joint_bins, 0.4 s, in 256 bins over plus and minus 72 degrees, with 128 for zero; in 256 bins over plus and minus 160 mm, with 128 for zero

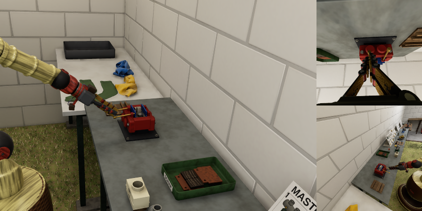R joints 19 -39 46 117 -74 27 93, 443 -261 124, 50 -62 -60, 78 62 0, 0. Torso joints 18. Base. Camera -655 -839 757, 86 29 -43, 35 -93 7

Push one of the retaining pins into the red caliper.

126 127 128 130 129 130 128 0 128 128 128 128
